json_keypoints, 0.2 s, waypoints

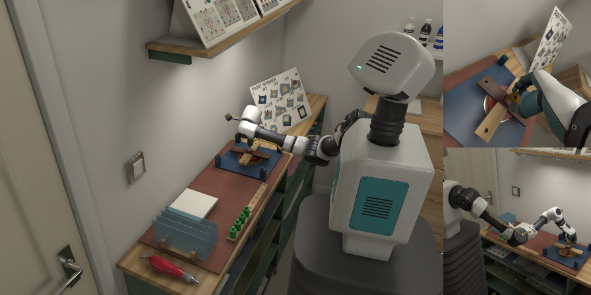R 421 -627 114, 0 0 -100, 9 -100 0, 22, tips 14 28 124, 24 65 125, 6 65 125, -10 43 56, -22 42 51. Base. Camera 139 734 970, 25 -81 -54, -96 -29 -1
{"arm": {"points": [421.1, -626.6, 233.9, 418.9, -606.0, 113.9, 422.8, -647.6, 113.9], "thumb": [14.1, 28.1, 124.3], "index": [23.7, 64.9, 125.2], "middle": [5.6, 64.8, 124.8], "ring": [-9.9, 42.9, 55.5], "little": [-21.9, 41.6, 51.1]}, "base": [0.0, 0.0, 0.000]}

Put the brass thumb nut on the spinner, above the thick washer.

{"arm": {"points": [420.6, -626.2, 228.9, 419.5, -613.8, 108.7, 422.0, -640.9, 109.0], "thumb": [15.7, 45.1, 119.3], "index": [22.9, 55.8, 122.6], "middle": [5.5, 56.9, 121.8], "ring": [-10.0, 43.2, 55.2], "little": [-21.2, 40.7, 52.0]}, "base": [0.0, -0.2, 0.000]}
